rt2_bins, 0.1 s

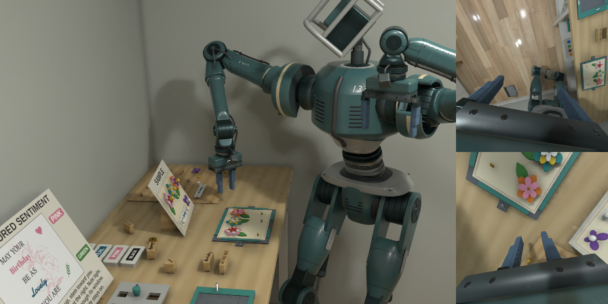R 225 -377 70, 0 -2 -100, 96 -27 0, 37. L 319 240 408, 0 0 -100, 0 -100 0, 110. Base. Camera 1506 762 790, -71 -62 -33, -65 76 -4

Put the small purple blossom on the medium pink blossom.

0 122 114 128 128 128 142 169 128 128 128 128 128 128 0 128 128 128
